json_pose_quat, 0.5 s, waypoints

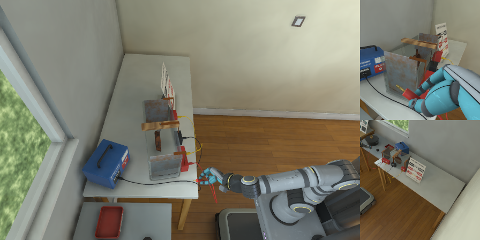R 508 -47 1075, 64 11 -76, 18 -98 0, 0, tips 13 33 104, 13 53 106, 5 38 53. Base. Camera 661 327 1906, -6 -65 -76, -100 2 7
{"arm": {"position": [0.508, -0.047, 1.075], "rotation": [0.030, -0.935, -0.084, -0.342], "gripper": 0.000, "thumb": [0.013, 0.033, 0.104], "index": [0.013, 0.053, 0.106], "middle": [0.005, 0.038, 0.053]}, "base": [0.000, 0.000, 0.000]}

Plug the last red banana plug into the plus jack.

{"arm": {"thumb": [0.014, 0.046, 0.099], "index": [0.015, 0.039, 0.101], "middle": [0.005, 0.037, 0.053]}, "base": [-0.057, 0.012, 0.002]}
